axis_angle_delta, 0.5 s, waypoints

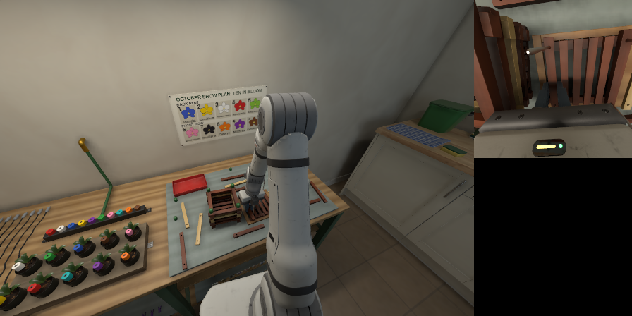R 449 -30 45, -1 8 -100, 15 -99 -8, 15. Camera 8 131 726, 77 -17 -62, -22 -98 0

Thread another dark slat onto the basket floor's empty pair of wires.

position: 0.0 0.0 0.1; gripper: 3.0
